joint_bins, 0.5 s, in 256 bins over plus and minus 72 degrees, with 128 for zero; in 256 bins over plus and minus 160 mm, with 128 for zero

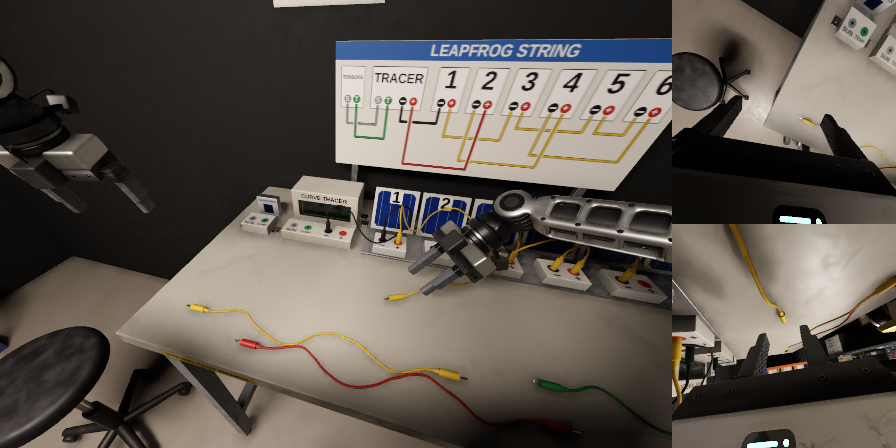R joints 90 56 -108 90 138 -61 94, 442 -174 58, -13 69 -71, -98 -19 1, 44. L joints 122 70 -107 96 95 -88 25, 470 390 219, 26 0 -97, 0 -100 0, 110. Torso joints 427. Base. Head 0 37. Camera 127 0 435, 80 0 -60, 0 -100 0

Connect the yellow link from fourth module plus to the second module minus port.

123 122 125 131 126 140 130 60 128 128 128 128 128 128 128 255 130 128 128 128 128 128
